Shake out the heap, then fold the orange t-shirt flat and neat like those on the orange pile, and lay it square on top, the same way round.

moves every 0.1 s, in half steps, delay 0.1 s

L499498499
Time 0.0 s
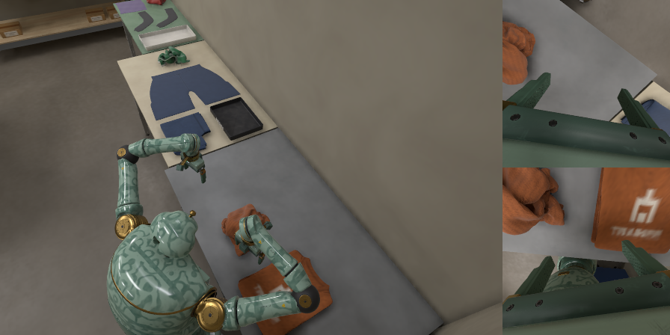C551 R508797380499600501574501433110e553761325 L444792472499600500426500567110e375758472

R499500499 B500503498
R499498499 B501511492
B502521485
L497502503 B503531479
B504540472
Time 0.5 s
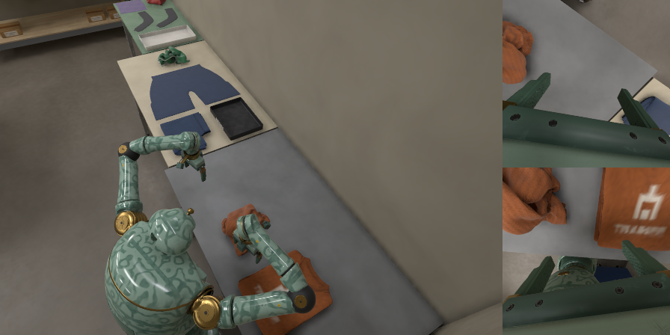C551 R505797382499600501572501431110e549761326 L444791475499600500428500570110e375757476

B505548466
B505554462
B506559459
B507561458
B507561458
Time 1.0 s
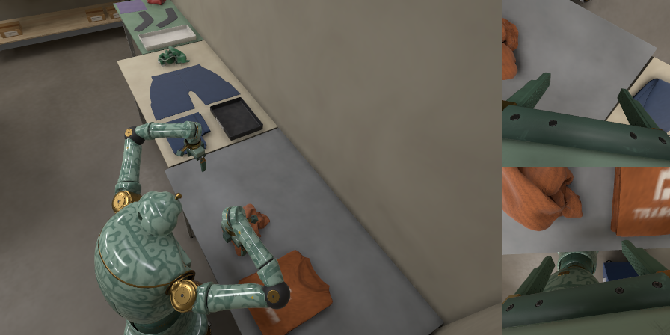C551 R492797391499600501562501421110e529761329 L444791492499600500439500579110e376758501

B506559459
B505555461
B505550465
B505543470
B503534477
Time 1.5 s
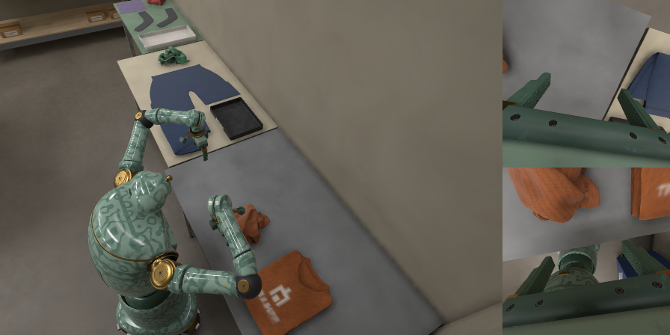C551 R479797402500600501549501413110e506760336 L447792510499600500451500587110e382758529

B502524484
B501513491
hold
hold
hold
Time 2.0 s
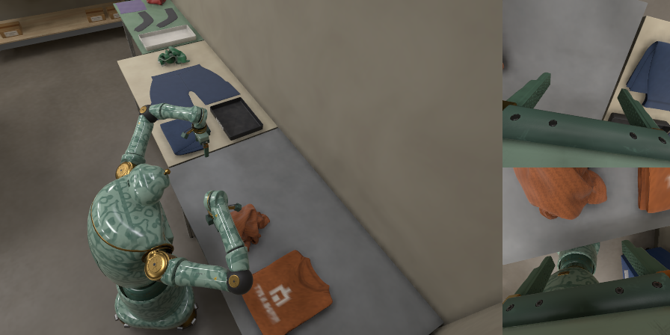C551 R476797406500600501546501411110e499760339 L449792515499600500455500589110e384758539

hold
R522514531500500500473
R549528559
R557532571
R557532571
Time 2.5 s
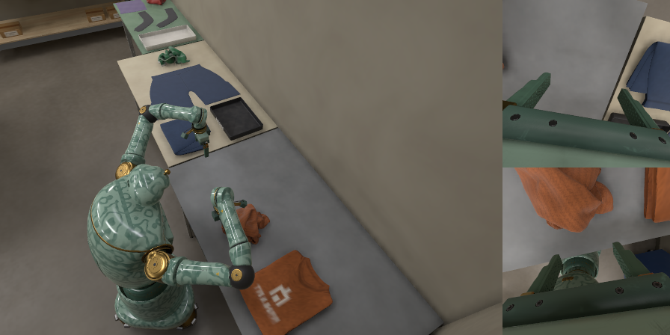C551 R483801414499600500546501411083e500761344 L449792514499600500455500589110e384758539

R555532570501498498500
R556532569
R555534566
R550538562501500498500
R540544551
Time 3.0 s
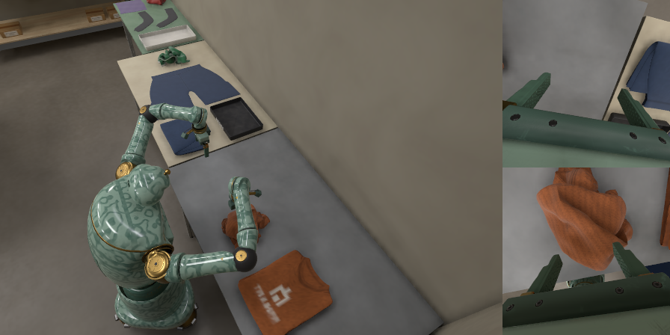C551 R499810433499600500546500411083e503764359 L449792514499600500455500589110e384758539

R532548539
R522552526501500498500
R515558517
R511562511
R508562508
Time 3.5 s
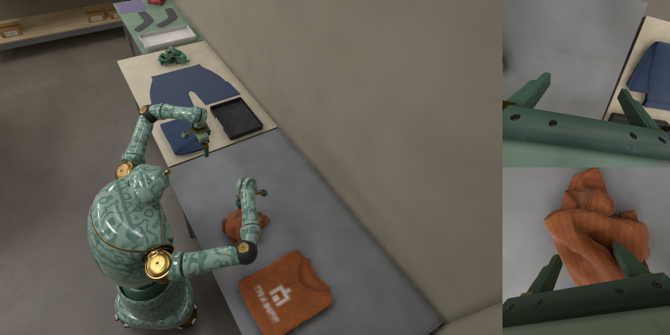C551 R505825441500600499546500411083e504771369 L449792514499600500455500589110e384758539

R504562506e505546504
R504558506
R503534503501500498497
R500510500500500500496
hold
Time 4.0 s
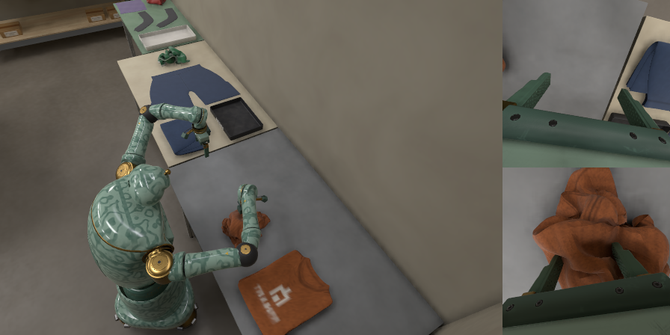C551 R507838443500600499546499411079e505781370 L449792515499600500455500589110e384758539

R500500500502500501503
R500500500
hold
hold
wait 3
R498498499500500500490
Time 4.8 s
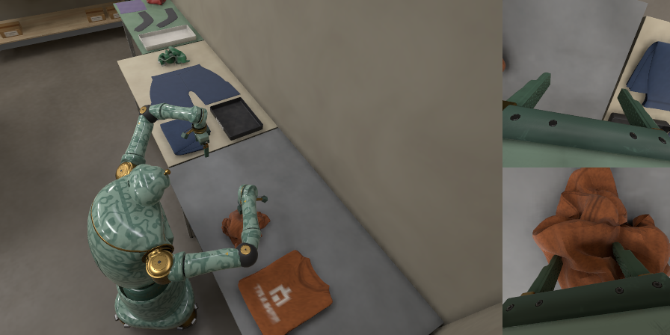C551 R507839443500600500547500411082e505781370 L449792514499600500455500589110e384758539

R498500499500500500490
R498500499500500500490
R500500500500500500490
R500498500501500498490
R498498499501500498490
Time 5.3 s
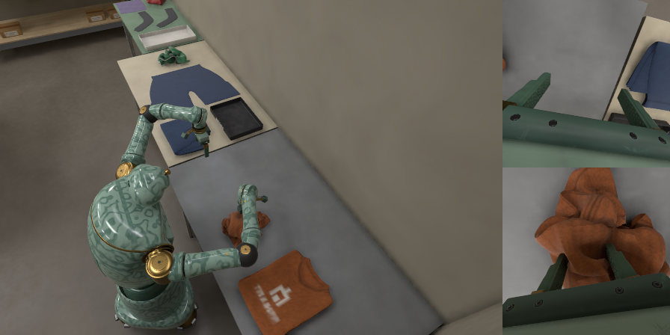C551 R507839443500600500547500411057e505781370 L449792514499600500455500589110e384758539

R498500499500500500490
R500500500500500500490
R500500500500500500490
R498498499500500500490
R498498499500500500490
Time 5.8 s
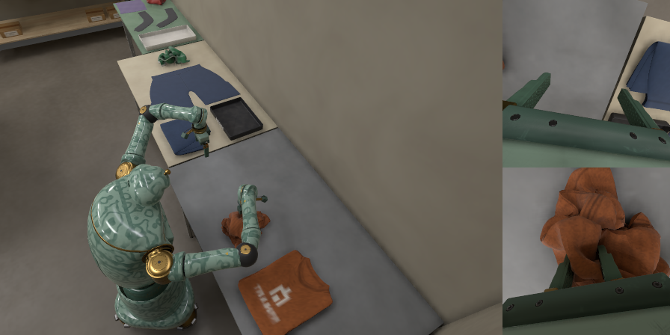C551 R507839443500600500547500412033e505781370 L449792514499600500455500589110e384758539

R498500499500500500490
R500500500500500500490
R500500500500500500490
R498498499500500500490
R498498499500500500492
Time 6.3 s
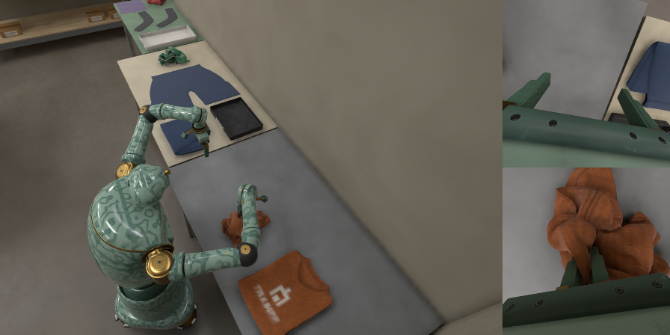C551 R507839443500600500547500412013e505781370 L449792514499600500455500589110e384758539

R499500497500500500493
R499500497500500500494
R500500500500500500494
hold
hold
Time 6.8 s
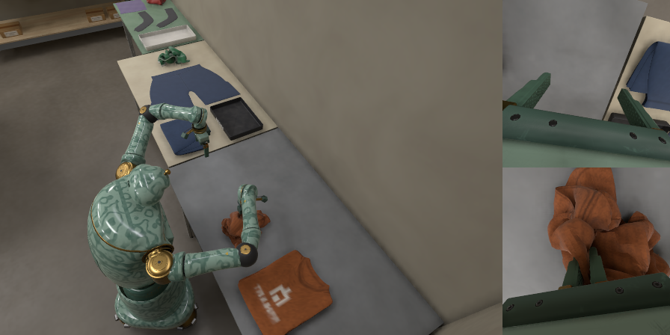C551 R507838443500600500547500412012e505781370 L449792514499600500455500589110e384758539

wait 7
R495458507507502499500
R494416515513502495500
R491398516515500495500
R491400518515502495500
R492402518515502495500
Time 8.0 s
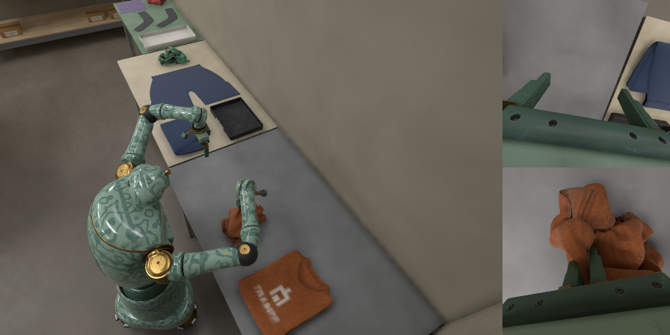C551 R506824445503600508547506412011e504774369 L448792514499600500455500589110e384758539

R492402518517502496500
R492400518517502496500e491464501
R494402519516502493500
R495404524520504489500
R494404526525508482500
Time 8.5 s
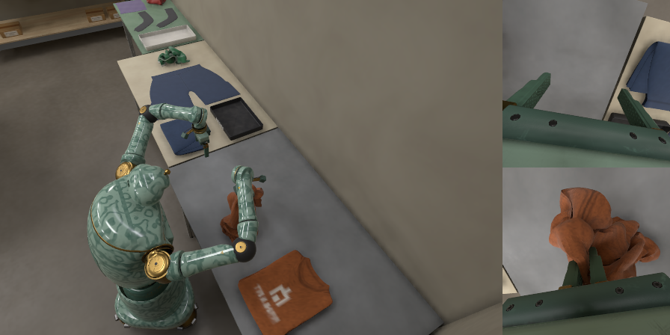C551 R504797451508597522546516413011e502763368 L449792514499600500455500589110e384757539

R496406524528510479500
R496404524528510479500
R496404524525510480500
R498404527526510478500
R496404526528510479500e485472511
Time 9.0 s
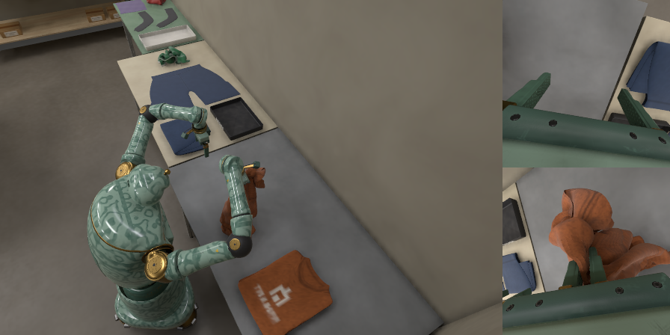C551 R503771458527586543542529414011e497752368 L449792514499600500455500589110e384757539

R496404524528510479500
R496404524528508479500
R495408522525508480500
R495442513516506487500
hold
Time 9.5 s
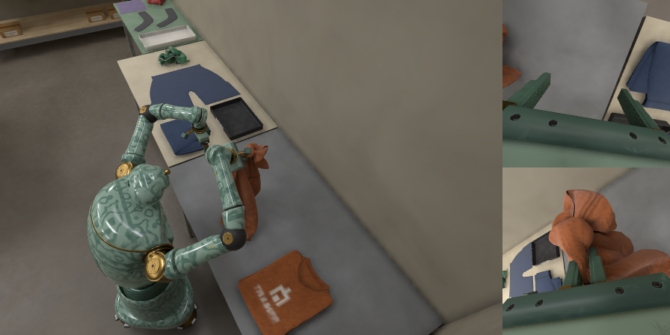C551 R502745465547567558542541419011e492743371 L449792514499600500455500589110e384758539

hold
hold
hold
R498498499502500501500
hold
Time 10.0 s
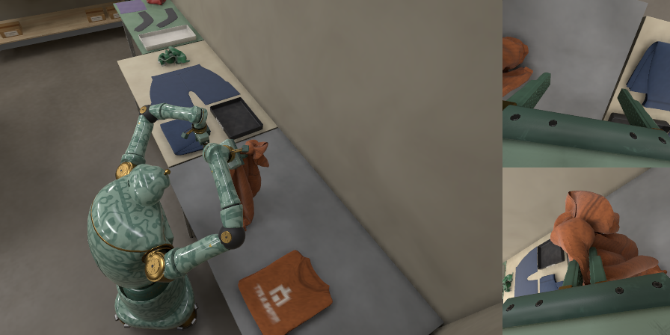C551 R502743465549564559542542420011e492742371 L449792514499600500455500589110e384758539

R499496497 L498496499
R497488497e493486495 L498490499e497486497
R496478498e488474493 L496482498e494474493
R494472498e486466492 L497474497e492466492
R494468498e484462491 L496466498501500498500e491460490
